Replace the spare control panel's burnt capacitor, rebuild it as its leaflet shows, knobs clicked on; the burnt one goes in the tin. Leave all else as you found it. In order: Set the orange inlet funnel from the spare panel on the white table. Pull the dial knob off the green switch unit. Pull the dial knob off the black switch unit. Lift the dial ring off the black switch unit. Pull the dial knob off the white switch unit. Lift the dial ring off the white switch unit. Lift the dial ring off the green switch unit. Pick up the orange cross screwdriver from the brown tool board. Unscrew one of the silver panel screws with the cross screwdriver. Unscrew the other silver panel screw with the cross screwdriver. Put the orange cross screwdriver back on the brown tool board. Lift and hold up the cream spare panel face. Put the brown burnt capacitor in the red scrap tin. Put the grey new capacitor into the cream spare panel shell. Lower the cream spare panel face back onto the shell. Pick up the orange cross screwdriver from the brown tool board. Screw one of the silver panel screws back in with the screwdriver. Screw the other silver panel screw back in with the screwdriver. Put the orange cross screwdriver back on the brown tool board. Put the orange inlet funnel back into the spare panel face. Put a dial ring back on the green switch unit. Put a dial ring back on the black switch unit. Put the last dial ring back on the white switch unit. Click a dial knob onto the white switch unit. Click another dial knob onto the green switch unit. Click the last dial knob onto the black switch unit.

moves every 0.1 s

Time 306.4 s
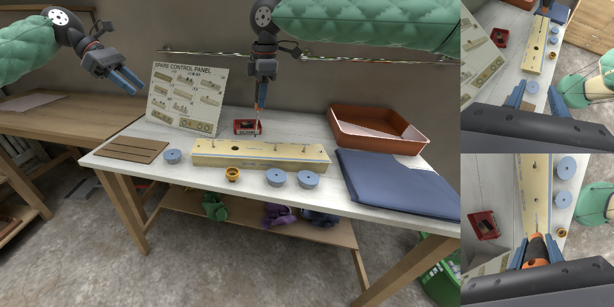C536 R529553389500600500520500402033e640506328 L434543392571571494492500400044e326550301

R554498495500452500500e535525484
R554498495500451499500e534524482
R555499495500451499500e532523480
R552499495500453500500e529522480
R553499495500452500500e529522478
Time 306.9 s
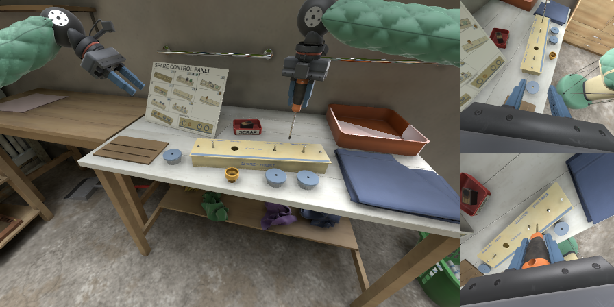C536 R557553387500600500589500454033e660518315 L434543392571571494492500400044e325550301

R552499496500453500500e526521479
R545498496500458500500e521516481
R539499496500463500500
R529502497500472499500
R520507498500481499500
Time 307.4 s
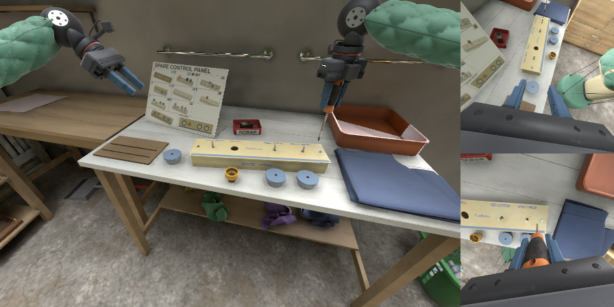C536 R580554386500600500597500525033e672527304 L434543392571571494492500400044e325550301

R512516498500490500500
R507522498
R504516498
R501505499
hold
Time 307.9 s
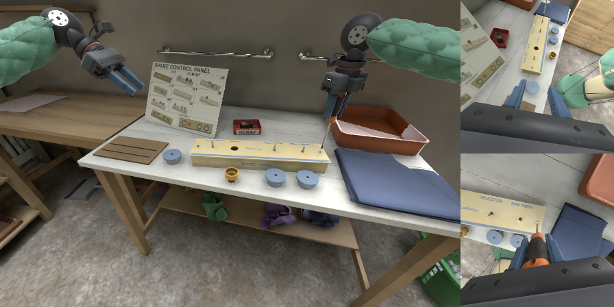C536 R583562386500600500594500533033e674531302 L434543392570571494492500400044e325550301

hold
hold
hold
R501502499e498500503
R501505499e498501503
R502507499
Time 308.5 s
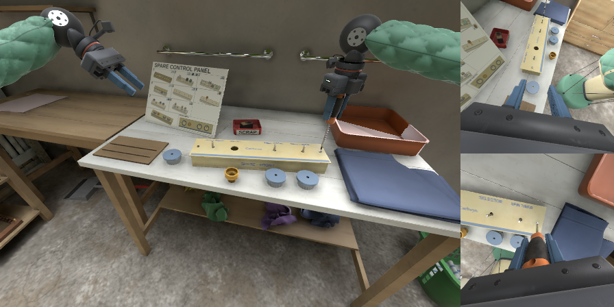C536 R583563386500600500594500533033e675531302 L434543392571571494492500400044e325550301

R502507499500504500500
R502504499500523500500
R502502499500543500500e498497502
R502501499500554500500
R502501499500556500500e498494501
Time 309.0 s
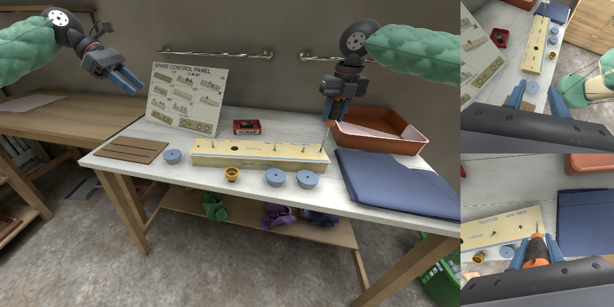C536 R584565386500600500598500481033e675530301 L434543393571571494492500400044e325550301

R502501498500557500500
R502501498500557500500
R502501498500556500500e498495501
R501501498500555500500
R501501497501556499500e498494501
